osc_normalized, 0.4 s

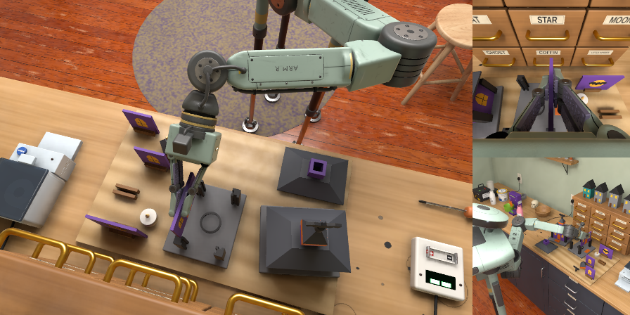R 844 75 156, 81 22 -55, 26 -96 0, 5. Base. Camera 920 242 713, -35 -21 -91, -51 86 -1

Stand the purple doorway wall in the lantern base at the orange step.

[-0.001, 0.002, -0.176, 0.000, 0.000, 0.000, 1.00, 0.000, 0.000, 0.000]
